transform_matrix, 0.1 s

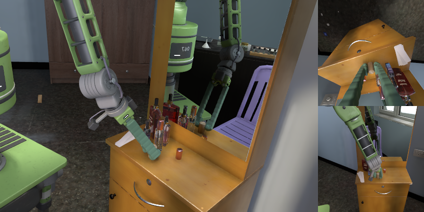R 724 223 781, 26 51 -82, -89 46 0, 25. Camera 1102 -460 1318, -42 80 -43, 86 51 10
matrix: -0.377 -0.888 0.263 0.724 -0.727 0.460 0.510 0.223 -0.574 0.001 -0.819 0.781; gripper: 0.025

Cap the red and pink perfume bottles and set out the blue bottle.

matrix: -0.376 -0.888 0.264 0.724 -0.728 0.459 0.509 0.223 -0.574 0.000 -0.819 0.792; gripper: 0.000
